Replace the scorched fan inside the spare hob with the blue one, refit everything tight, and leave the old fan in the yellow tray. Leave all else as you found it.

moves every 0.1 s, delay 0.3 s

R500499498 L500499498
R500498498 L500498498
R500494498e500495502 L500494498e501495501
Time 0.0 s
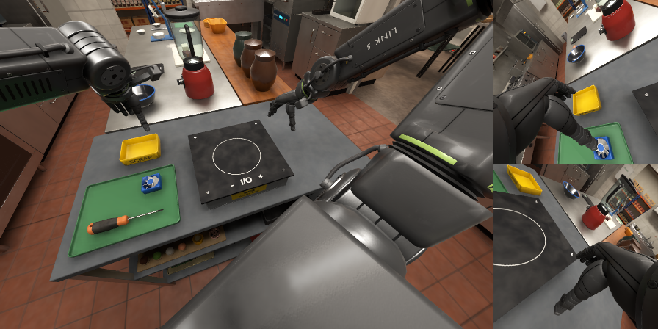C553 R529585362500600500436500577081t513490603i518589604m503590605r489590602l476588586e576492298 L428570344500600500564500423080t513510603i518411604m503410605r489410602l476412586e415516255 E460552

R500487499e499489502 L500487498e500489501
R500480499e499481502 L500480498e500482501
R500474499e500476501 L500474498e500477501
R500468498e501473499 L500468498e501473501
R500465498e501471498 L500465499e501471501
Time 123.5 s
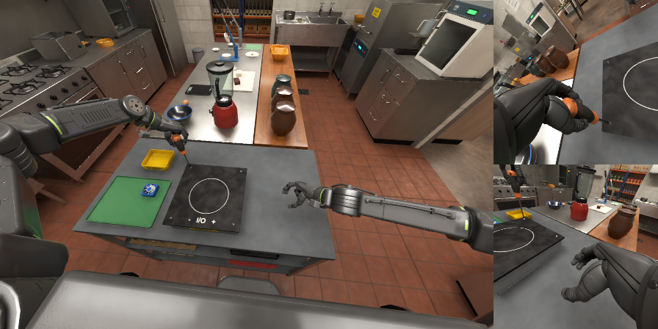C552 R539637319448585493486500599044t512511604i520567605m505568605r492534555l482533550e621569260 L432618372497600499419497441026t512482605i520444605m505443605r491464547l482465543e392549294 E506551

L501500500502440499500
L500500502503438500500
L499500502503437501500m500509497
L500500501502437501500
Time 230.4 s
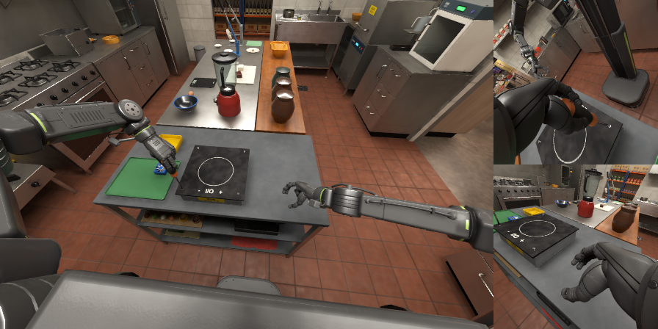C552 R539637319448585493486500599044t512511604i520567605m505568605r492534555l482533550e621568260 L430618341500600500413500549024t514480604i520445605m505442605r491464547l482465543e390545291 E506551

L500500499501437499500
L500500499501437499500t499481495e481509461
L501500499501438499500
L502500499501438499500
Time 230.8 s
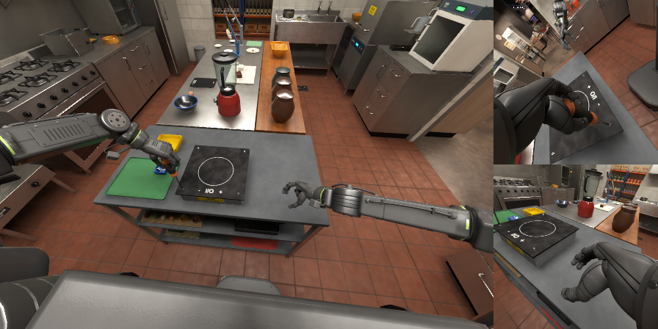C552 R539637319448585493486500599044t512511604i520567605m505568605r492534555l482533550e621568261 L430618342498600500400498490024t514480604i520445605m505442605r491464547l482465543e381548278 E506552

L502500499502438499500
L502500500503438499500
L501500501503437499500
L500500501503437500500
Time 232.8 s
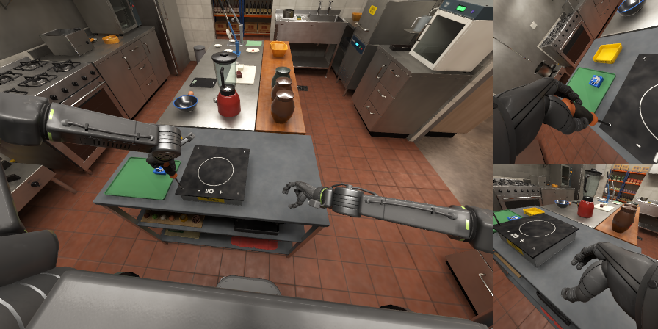C552 R539637319448585493486500599044t512511604i520567605m505568605r492534555l482533550e621568261 L430618342500600500587500450024t514480604i520445605m505442605r491464547l482465543e398532296 E506551

L499492498500514500500
L499494498500526501500t499481494
L498497498500543500500
L499499498499558500500e456526452
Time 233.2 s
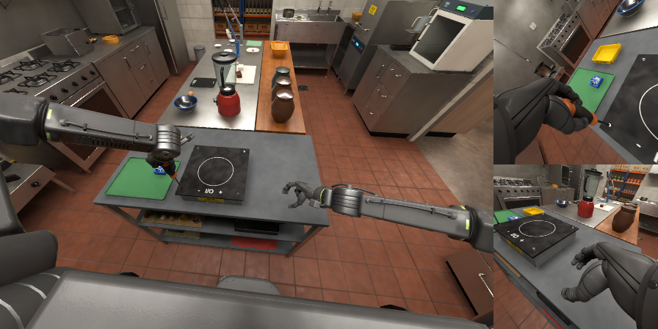C552 R539637319448585493486500599044t512511604i520567605m505568605r492534555l482533550e621568260 L430617342500600500586500449024t514480604i520445605m505442605r491464547l482465543e397532295 E506551

L499500497500568500500e449544437
L499499497501572500500e452552431
L497498497502573500500e464546438
L496497498502572499500
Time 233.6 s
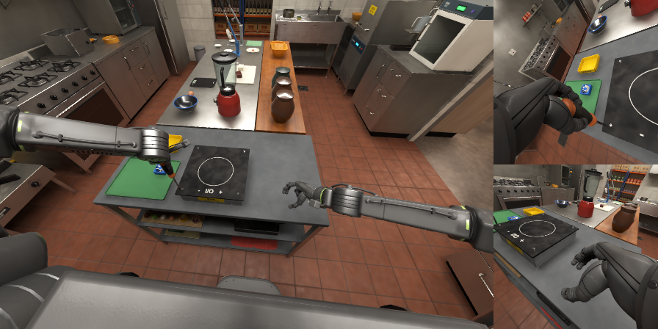C552 R539637319448585493486500599044t512511604i520567605m505568605r492534555l482533550e621568260 L430616342500600499559499419024t513480604i520445605m505442605r491464547l482465543e388534287 E506551

L496497500502568499500
Re499500501 L497497501503565498500e496510489
L497497502503563498500
L498497502502564498500
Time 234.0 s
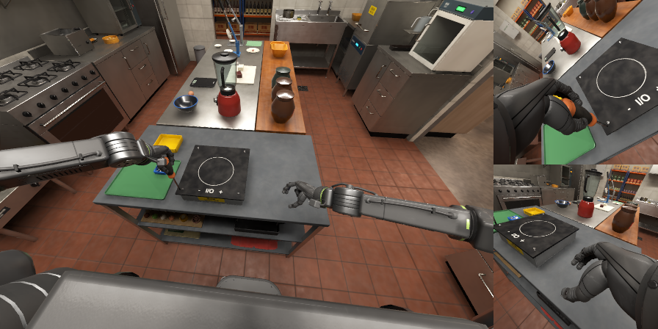C552 R539637319448585493486500599044t512511604i520567605m505568605r492534555l482533550e622568261 L430616341499600497483496401024t512480604i520445605m505442605r491464547l482465543e376548268 E506552

L499496501502567497500
L501496500501570497500
L502496500501573496500
L503497499500574497500
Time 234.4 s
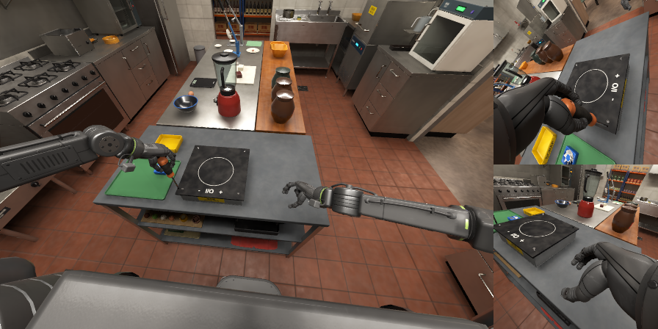C552 R539637319448585493486500599044t512511604i520567605m505568605r492534555l482533550e621568261 L429617341497600498423496436024t512480604i520445605m505442605r491464547l482465543e376551266 E506551

L502497499500571497500e533500551
L503498498500561498500e534488547
L501498498500545499500e532476540
L500498498500527501500t502481494
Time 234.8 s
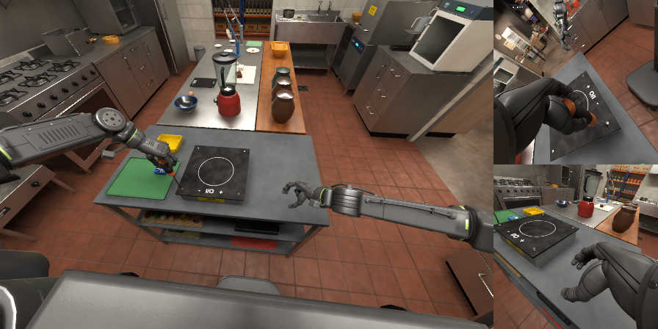C552 R539637319448585493486500599044t512511604i520567605m505568605r492534555l482533550e621568261 L428616341499600500400499509024t512480604i520445605m505442605r491464547l482465543e382551280 E506552

L498497498500513501500
hold
hold
hold
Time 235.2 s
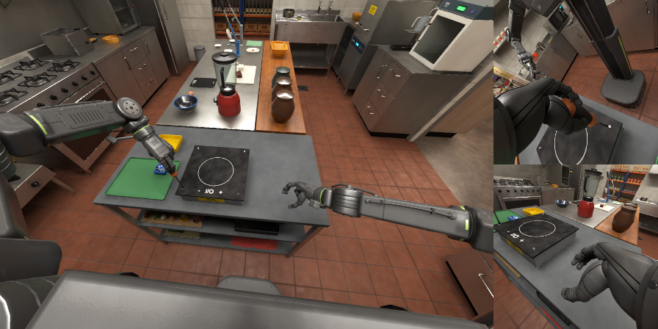C552 R539637318448585493486500599044t512511604i520567605m505568605r492534555l482533550e621568260 L429616341501600500421501561024t512480604i520445605m505442605r491464547l482465543e391546291 E506551

hold
L502500499500500501500
L502500498
L502503497
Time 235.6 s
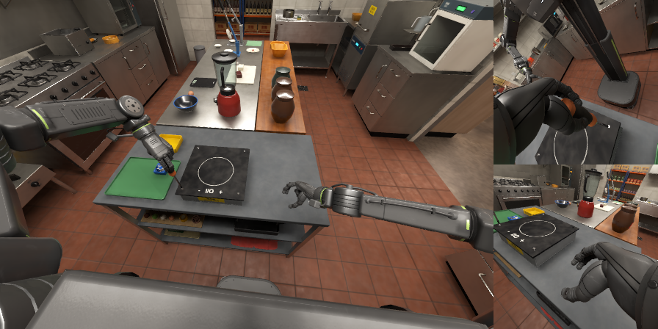C552 R539637319448585493486500599044t512511604i520567605m505568605r492534555l482533550e621568260 L428616341501600500423500564024t513480604i520445605m505442605r491464547l482465543e392544293 E506552

L501505498500499500500
L500506498500495500500
L500504499500489500500e498499498
L502503500500479500500e491503490
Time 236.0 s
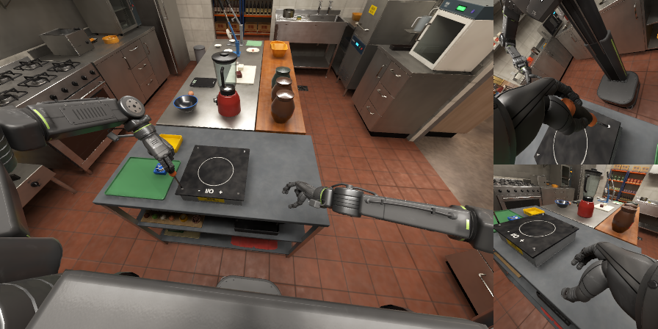C552 R539637319448585493486500599044t512511604i520567605m505568605r492534555l482533550e621568260 L429616340500600500423500564024t513480604i520445605m505442605r491464547l482465543e392544293 E506551

L503502501500468500500
L504501502500456500500e476513470
L503501502500447500500e473515464
L501501502500441500500
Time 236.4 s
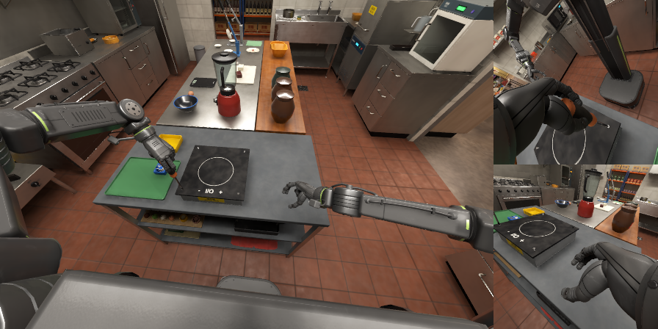C552 R539637319448585493486500599044t512511604i520567605m505568605r492534555l482533550e621568260 L429618341500600500417500556024t513480604i520445605m505442605r491464547l482465543e391545292 E506551

L500500501501438500500
L500501500501438500500
L500501499501437499500
L501501499502438499500
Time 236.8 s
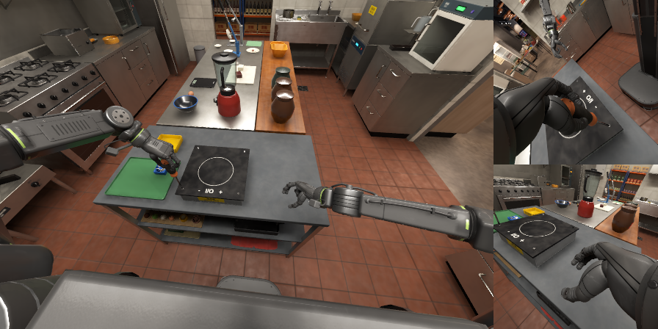C552 R539637319448585493486500599044t512511604i520567605m505568605r492534555l482533550e621568261 L430618342499600499400499507024t513480604i520445605m505442605r491464547l482465543e383548282 E506552

Re500499501 L501501498502438499500e490509475
L502501499502438499500
L501501499502438499500
L500501501503437500500
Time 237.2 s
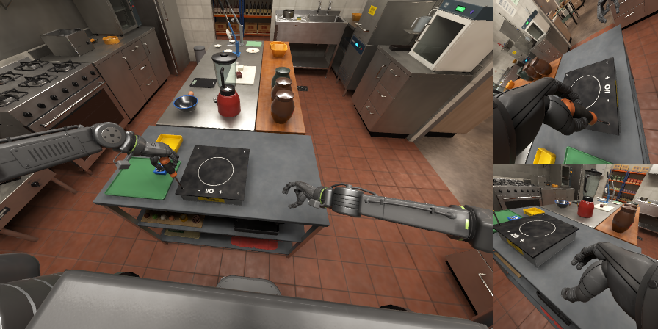C552 R539637319448585493486500599044t512511604i520567605m505568605r492534555l482533550e621568261 L430618342498600498419497441024t513480604i520445605m506442605r491464547l482465543e376550270 E506551

L500500502503437500500
L499500502503436500500
L499500501502437501500e520495544
Re500503498 L500501500501439501500e527487551
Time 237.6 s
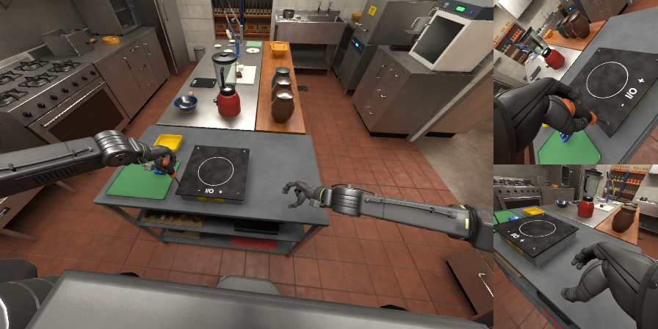C552 R539637319448585493486500599044t512511604i520567605m505568605r492534555l482533550e621568261 L430618342500600497473497404024t513480604i520445605m506442605r491464547l482465543e375551267 E506552

L502502499500441501500e538463559
L500501499500445502500e548448559
L497500499500450503500e552444552
L494499500501463503500e543457536
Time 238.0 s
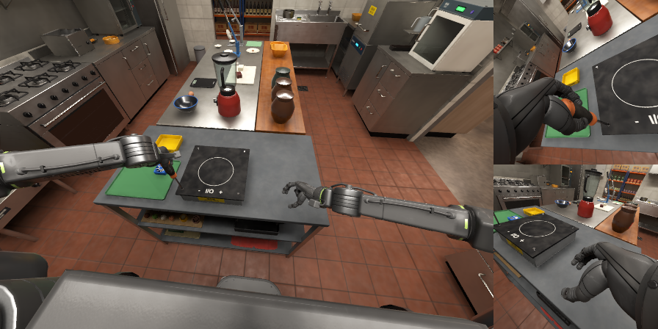C552 R539638319448585493486500599044t512511604i520567605m505568605r492534555l482533550e621568261 L431618342502600499541498409024t513480604i520445605m506442605r491464547l482465543e380551278 E506551

L494500499501478503500e526476520
hold
L497500498500496501500
hold
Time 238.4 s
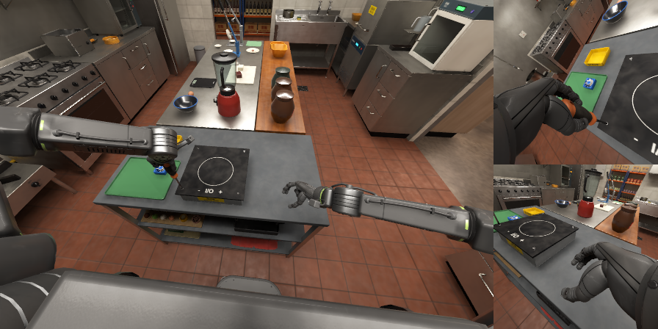C552 R539637319448585493486500599044t512511604i520567605m505568605r492534555l482533550e621569260 L431618342502600500582499443024t513481604i520445605m505443604r491464547l482465543e394535294 E506552

hold
L499496499499501500500
L500493499499505500500t500481495
L499493498499514500500
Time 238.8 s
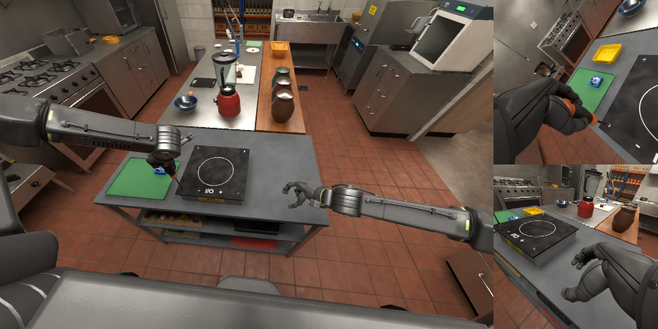C552 R539637319448585493486500599044t512511604i520567605m505568605r492534555l482533550e621569260 L430618342500600501587500451024t514481604i520445605m505442605r491464547l482465543e397533296 E506552

L499495498500526500500
L499497497500543500500e469512468
L500499497500558500500e455531451
L500499497500568500500e449545437
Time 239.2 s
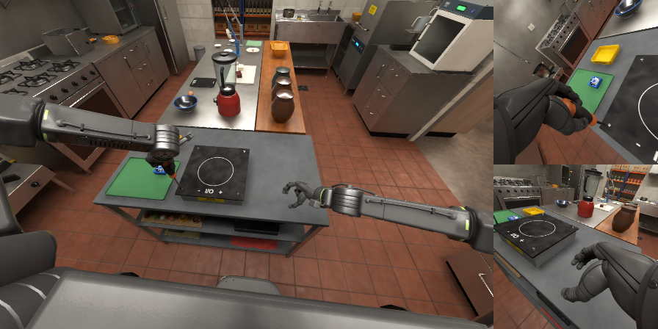C552 R539637319448585493486500599044t512511604i520567605m505568605r492534555l482533550e621569260 L430616342501600500584499446024t513481604i520445605m505442605r491464547l482465543e396532294 E506551

L498499498501572500500e455550433
L496498498502573500500e466542440
L495498498503572500500e479529454
L496497499503569499500e489516472
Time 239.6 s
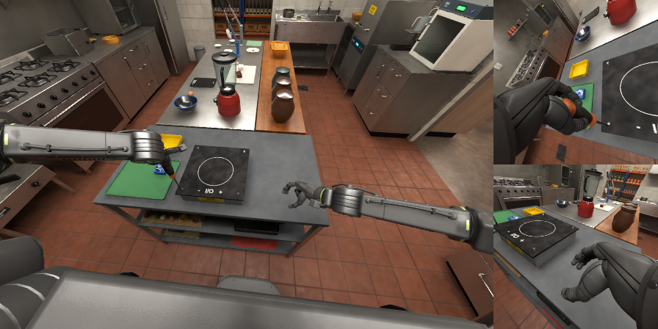C552 R539637319448585493486500599044t512511604i520567605m505568605r492534555l482533550e621569260 L431616341501600497543497410024t513481604i520445605m505442605r491464547l482465543e383539281 E506552

L497496501503567498500
L498496502502566498500
L499496502502567497500
L500496501502570497500
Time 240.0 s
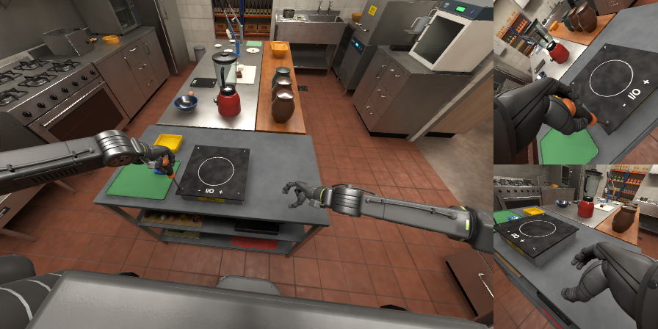C552 R539637319448585493486500599044t512511604i520567605m505568605r492534555l482533550e622569261 L430617340498600496465496406024t513481604i520445605m505442605r491464547l482465543e375550266 E506551

L502496500501572496500
L503496499501574497500
L503497499500575497500
L502498499500569498500e532499549
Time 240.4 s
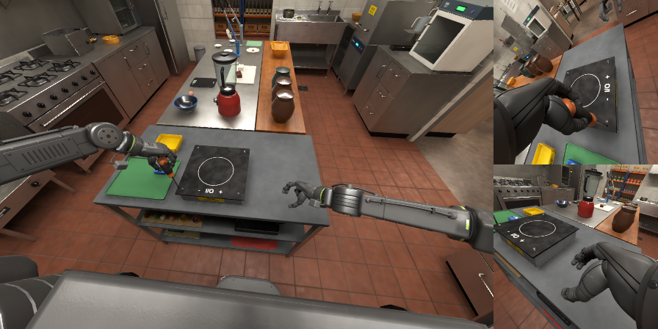C552 R539637319448585493486500599044t512511604i520567605m505568605r492534555l482533550e621569260 L429616341497600498411496454024t513481604i520445605m505442605r491464547l482465543e377550270 E506552

L503498498499558498500e534486545
L501498498499541499500e529478535
L500497498500524500500
hold
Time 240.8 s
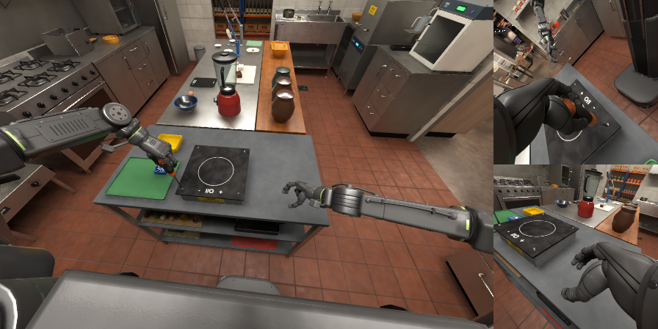C552 R539637319448585493486500599044t512511604i520567605m505568605r492534555l482533550e621569260 L429616341499600500405499532024t513481604i520445605m505442605r491464547l482465543e385550284 E506552

hold
hold
hold
hold
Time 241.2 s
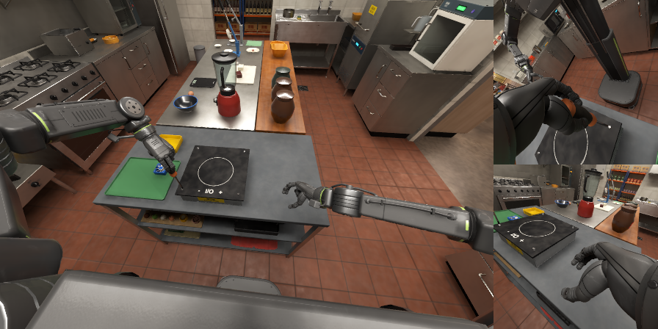C552 R539637318448585493486500599044t512511604i520567605m505568605r492534555l482533550e621569260 L429616340500600500423500563024t513481604i520445605m505442605r491464547l482465543e391545292 E506551

L499500500
L498500500e504497504
L498500499
L499501499
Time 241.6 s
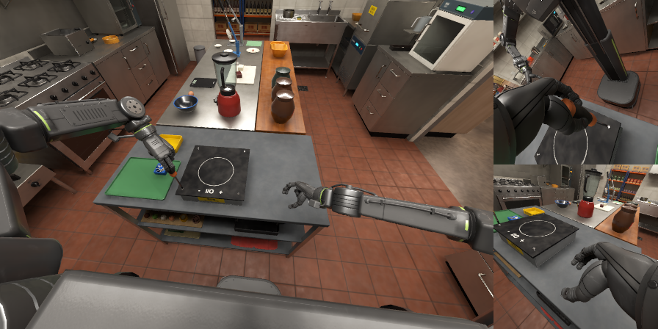C552 R539638319448585493486500599044t512511604i520567605m505568605r492534555l482533550e621569260 L429616340500600500423500564024t513481604i520445605m505442605r491464547l482465543e392545293 E506552

L500502499
L500504499500499500500
L500504498500496500500
L500503498500490500500
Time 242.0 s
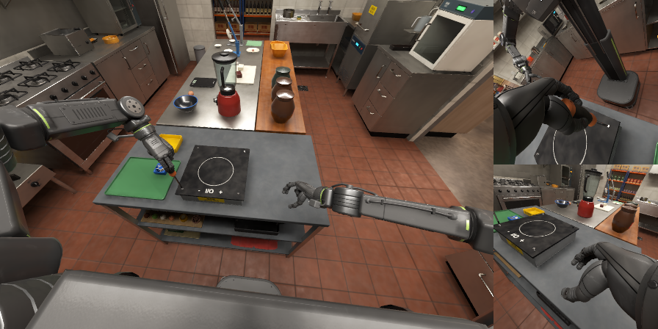C552 R539637319448585493486500599044t512511604i520567605m505568605r492534555l482533550e621569260 L428616341500600500423500564024t513481604i520445605m505442605r491464547l482465543e392544293 E506552

L502502499500479500500
L504502501500468500500e484508482
L504502502500456500500e476513470
L504501502500447500500e472515462
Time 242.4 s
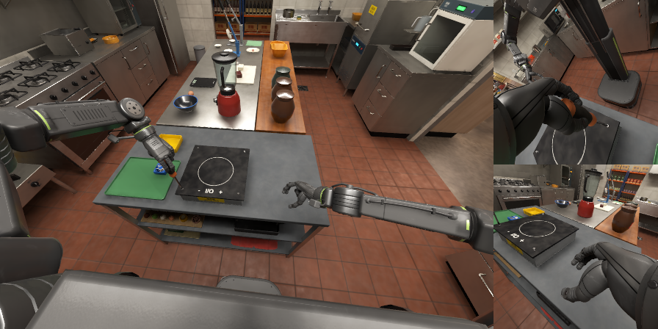C552 R539637319448585493486500599044t512511604i520567605m505568605r492534555l482533550e621569260 L428617341500600500421500561024t513481604i520445605m505442605r491464547l482465543e391544293 E506551

L503501501500441500500
L501500500501438499500
L500501499501437499500
L500501499501437499500
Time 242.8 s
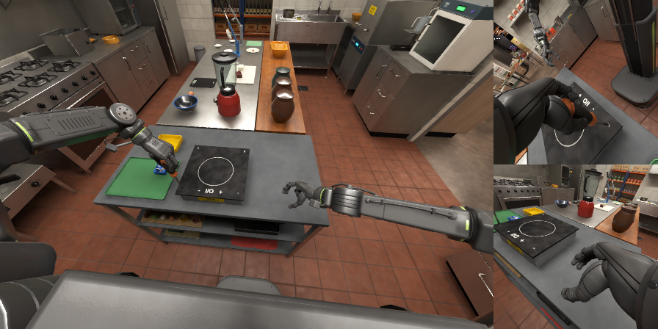C552 R539637319448585493486500599044t512511604i520567605m505568605r492534555l482533550e621569260 L430618342499600500403499523024t513481604i520445605m505442605r491464547l482465543e385547285 E506551

L501501499501437499500
Re500500500 L502501499502438499500e491508475
L502501499502438499500
L501501500502438499500
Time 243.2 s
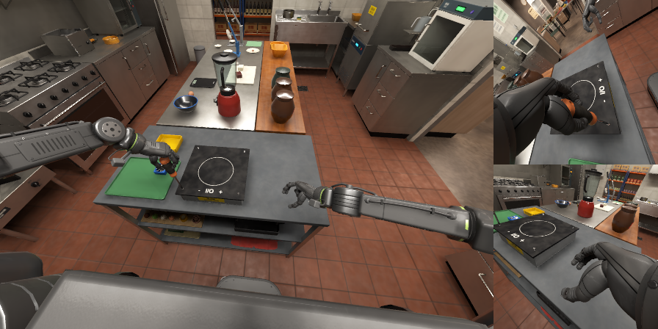C552 R539637319448585493486500599044t512511604i520567605m505568605r492534555l482533550e621569261 L430618342498600498410497456024t513481604i520445605m506442605r491464547l482465543e377550272 E506551

L500501501503437499500
L500500502503437500500
L500500501503436500500
Re500500500 L500500501503437501500e520494544
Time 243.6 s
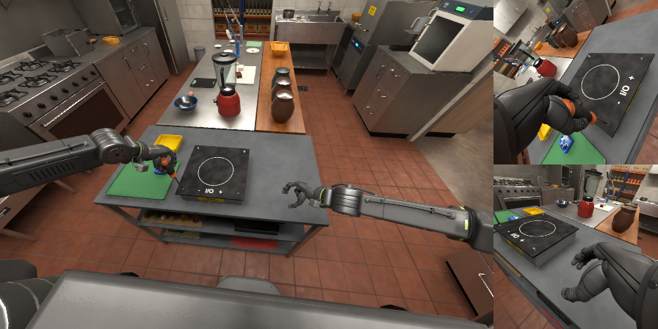C552 R539637319448585493486500599044t512511604i520567605m505568605r492534555l482533550e621569261 L430618342499600497457497410024t513481604i520445605m506442605r491464547l482465543e375552266 E506551

L501501500502439501500e527486551
L501502500501441501500e538463559
L500501499500445502500e549447560
L496500499500450503500e552444552
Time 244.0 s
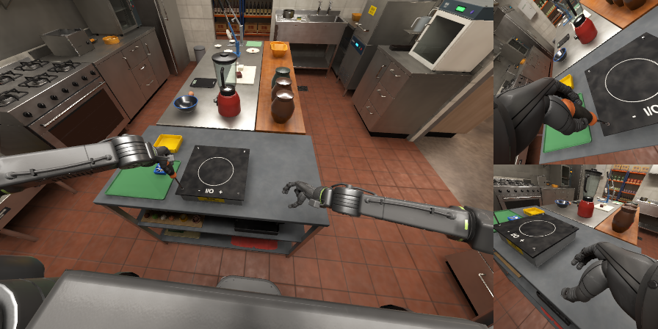C552 R539637319448585493486500599044t512511604i520567605m505568605r492534555l482533550e621569261 L430618342501600499525498403024t513481604i520445605m506442605r491464547l482465543e378552274 E506552

L494500500500463503500e542458536
L494500500e526476520
L496500499500490501500
L496500498500496501500
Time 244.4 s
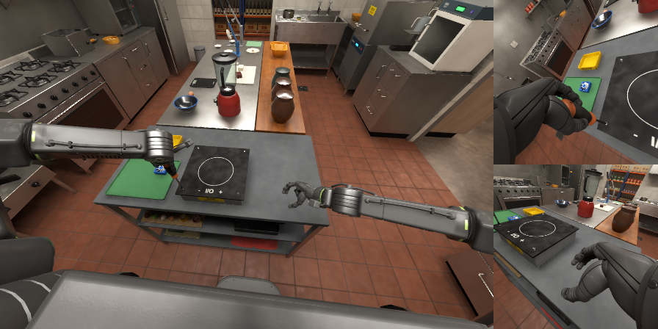C552 R539637319448585493486500599044t512511604i520567605m505568605r492534555l482533550e621569261 L431618342502600500576498435024t513481604i520446605m505443604r491464547l482465543e391539291 E506552

hold
hold
L500497498500501501500
L500493498500505500500
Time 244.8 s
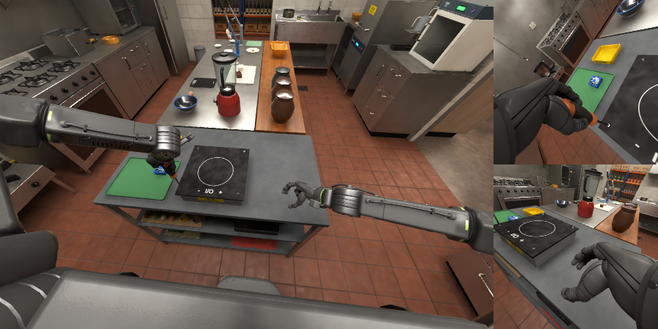C552 R539637319448585493486500599044t512511604i520567605m505568605r492534555l482533550e621569260 L430618342501600501587500450024t513481604i520445605m505442605r491464547l482465543e397533295 E506551

L500493498500514500500t499480495i499507498
L499495498500526500500
L499497498500543500500e469513468
L499499498500558500500e455532450
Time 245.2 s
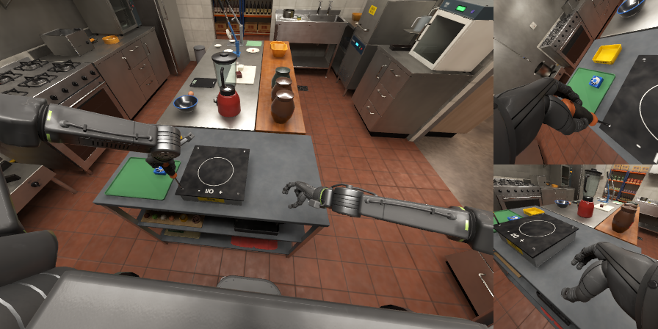C552 R539637319448585493486500599044t512511604i520567605m505568605r492534555l482533550e621569260 L430617342500600501586500449024t513481604i520445605m506442605r491464547l482465543e396532295 E506552

L499499498500568500500e450545437
L498499498501572500500e456551434
L496498498502572500500e468542441
L495498498502572500500e480529455
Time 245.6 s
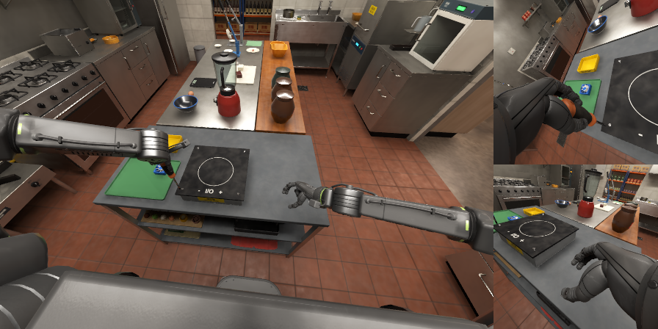C552 R539637319448585493486500599044t512511604i520567605m505568605r492534555l482533550e621569260 L430616342501600499560499420024t512481604i520445605m505442605r491464547l482465543e387535286 E506551

L496497499503569499500
L497496500503567498500
L498495502503566498500t502480494m499512495
L499496502502567497500
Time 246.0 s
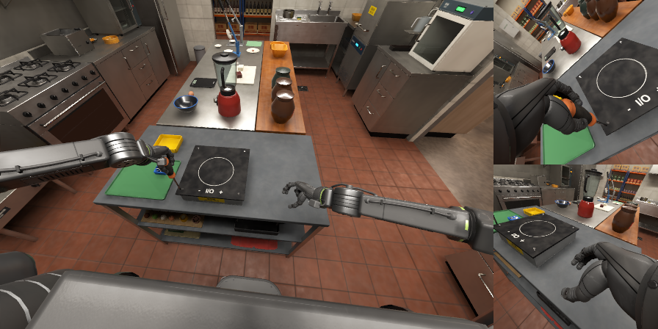C552 R539637319448585493486500599044t512511604i520567605m505568605r492534555l482533550e622569260 L430617341499600496484496401024t512481604i520445605m505442605r491464547l482465543e376549268 E506551

L500496502502570497500
L501496501501572496500
L502496500501574497500
L503497499501575497500
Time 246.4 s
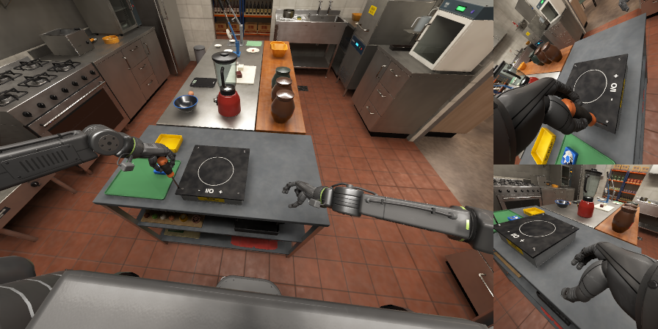C552 R539637319448585493486500599044t512511604i520567605m505568605r492534555l482533550e621569260 L429616341497600497422496438024t513480604i520445605m505442605r491464547l482465543e376550267 E506552

L503497498500569498500e532500550
L503498497499558498500e534486545
L501498498499541499500e530478536
L499498498500524500500
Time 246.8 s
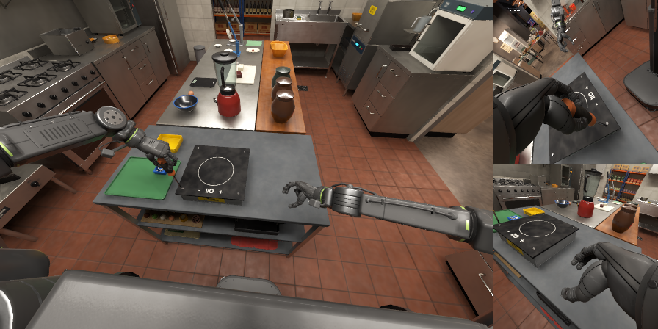C552 R539637319448585493486500599044t512511604i520567605m505568605r492534555l482533550e622569260 L428616341498600500401498513024t513480604i520445605m504442605r491464547l482465543e382550281 E506552

hold
hold
hold
L500499499
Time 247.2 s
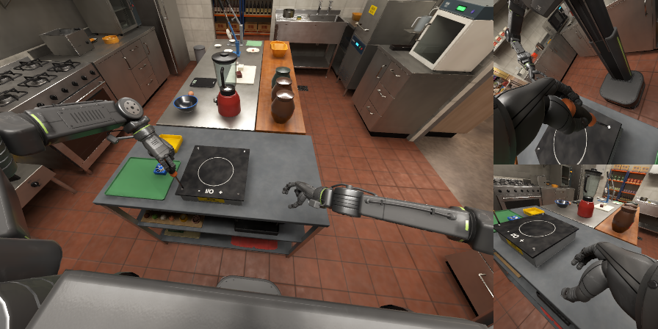C552 R539637318448585493486500599044t512511604i520567605m505568605r492534555l482533550e621569260 L429616340501600500421501561024t513480604i520445605m504442605r491464547l482465543e391546292 E506551

hold
hold
L500499498
L498499498
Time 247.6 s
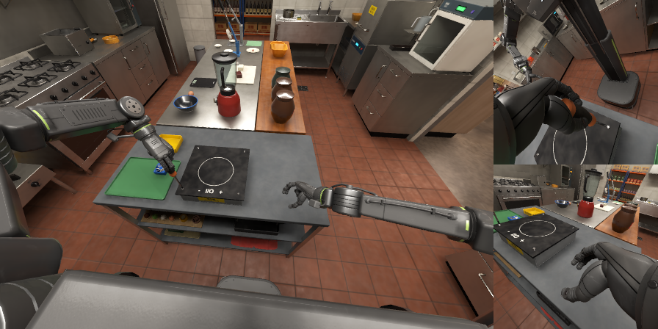C552 R539637319448585493486500599044t512511604i520567605m505568605r492534555l482533550e621569260 L429616341500600500423500564024t513480604i520445605m504442605r491464547l482465543e392545293 E506552

L498500498
L498501498t500481494
L500503498
L500504499
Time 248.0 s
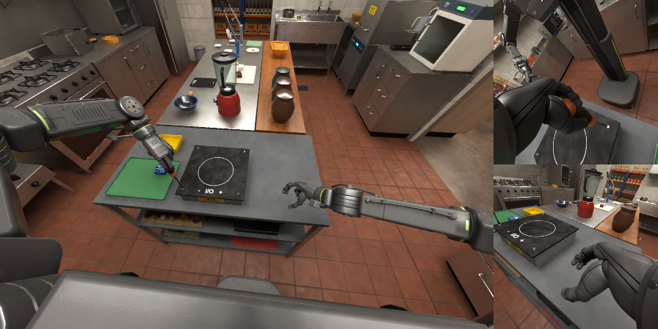C552 R539637319448585493486500599044t512511604i520567605m505568605r492534555l482533550e621569260 L428616340500600500423500564024t513480604i520445605m504442605r491464547l482465543e392545293 E506551

L501504499500496500500
L501503499500490500500e498498497
L503501499500479500500
L504501501500468500500e484507481
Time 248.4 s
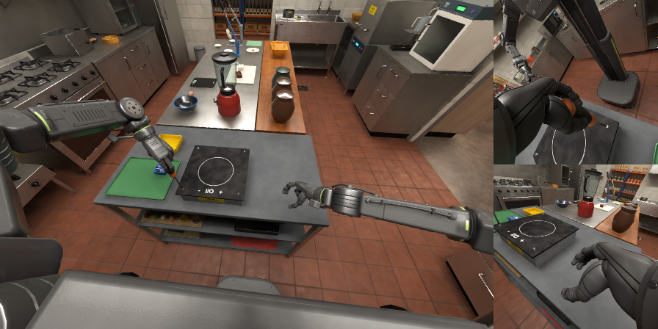C552 R539637319448585493486500599044t512511604i520567605m505568605r492534555l482533550e621569260 L428617340500600500423500564024t513480604i520445605m504442605r491464547l482465543e392545293 E506552

L506501502500456500500e477514472
L506500502500447500500e473517464
L504500502501441500500e473512459
L502500501501438500500e475507456
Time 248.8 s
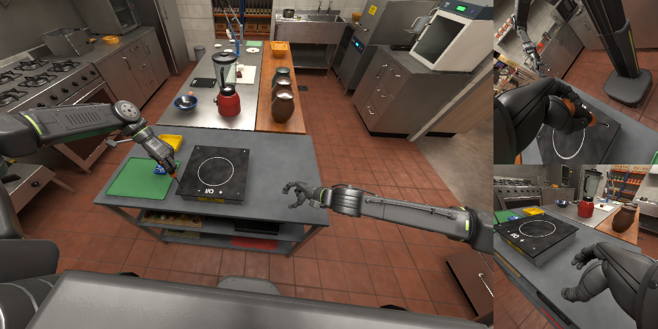C552 R539637319448585493486500599044t512511604i520567605m505568605r492534555l482533550e621569260 L429618341499600500410500543024t513480604i520445605m504442605r491464547l482465543e389545290 E506551

L501500500501437499500
L501501499501437499500
L501501499502438499500
L501501499502438499500
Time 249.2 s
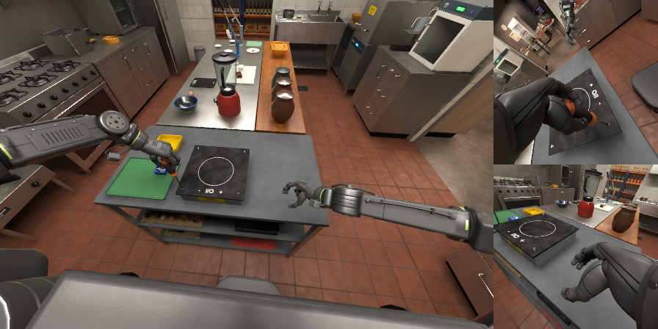C552 R539637319448585493486500599044t512511604i520567605m505568605r492534555l482533550e621569261 L430618342498600499402498481024t513480604i520445605m505442605r491464547l482465543e381549278 E506551

L502500499502439499500
L501500500502438499500
L500500501503437500500
L500500502503437500500
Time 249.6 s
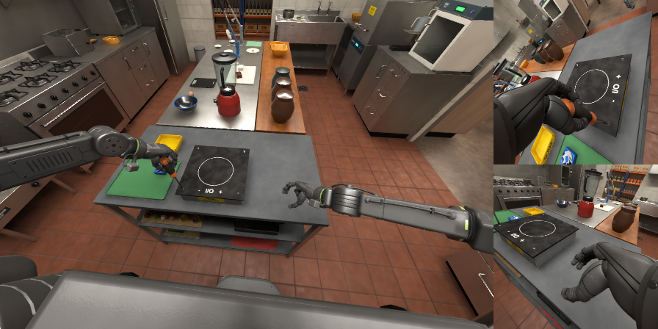C552 R539637319448585493486500599044t512511604i520567605m505568605r492534555l482533550e621569261 L430618342498600497436497423024t513480604i520445605m505442604r491464547l482465543e376550268 E506552

L500500501503437501500
L499500501503437501500
L500501500502439501500e526493548
L501501499501442501500e538469557
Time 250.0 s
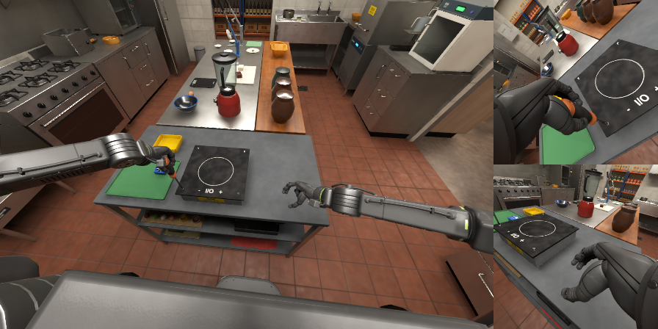C552 R539637319448585493486500599044t512511604i520567605m505568605r492534555l482533550e621569261 L431618342500600497499497400024t513480604i520445605m505442604r491464547l482465543e376551269 E506552

L500501499500446502500e547450558
L497500499500450503500e551444552
L494499500500462503500e543457537
L494499499500477503500e528474521
